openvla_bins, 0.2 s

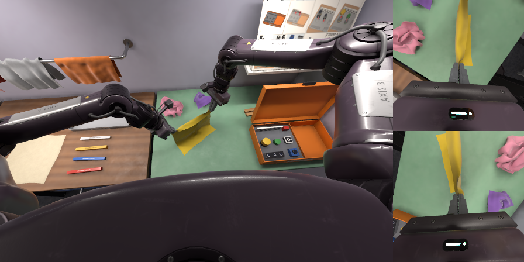R 78 -114 664, -18 57 80, -56 -73 39, 2. L -110 -3 605, 34 23 91, 56 73 -39, 2. Base. Head -6 62. Camera 709, 0 -47 -88

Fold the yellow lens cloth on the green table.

121 125 143 128 128 128 10 121 124 143 128 128 128 1 128 128 128 128 128
